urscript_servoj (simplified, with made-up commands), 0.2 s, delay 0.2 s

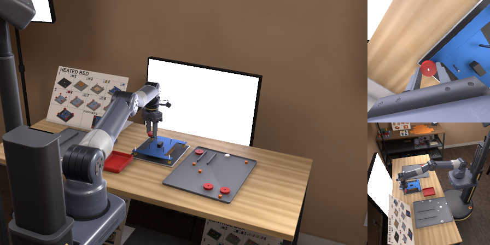R joints -7 83 11 0 86 35, 746 83 49, 0 0 -100, -48 -88 0, 39. Torso joints 499. Base. Camera -966 -744 976, 85 33 -42, 37 -93 3
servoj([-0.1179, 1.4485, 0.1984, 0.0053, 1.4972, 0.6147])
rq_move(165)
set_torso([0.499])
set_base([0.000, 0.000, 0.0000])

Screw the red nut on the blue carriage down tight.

servoj([-0.1196, 1.4431, 0.2083, -0.0031, 1.4878, 1.4624])
rq_move(188)
set_base([0.000, 0.000, 0.0001])
